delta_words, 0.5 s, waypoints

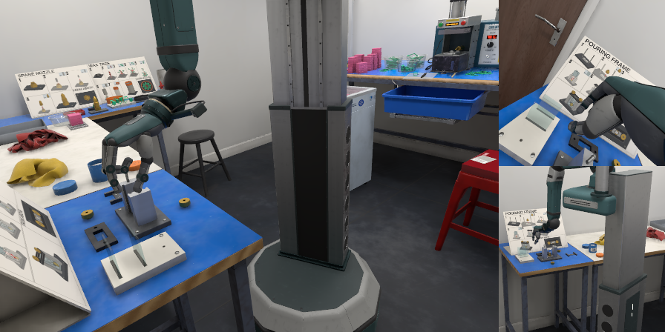R -249 236 516, -13 93 -35, -74 -33 -58, 10, tips 15 28 125, 16 63 125, 6 43 74. Base. Camera 1164, -4 39 92, 99 10 0

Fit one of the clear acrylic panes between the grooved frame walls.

R right 24 down 20 near 73 tipaway 10 ccw 5 tipright 9 close 1t500502500i500502500m500501499 B500500500
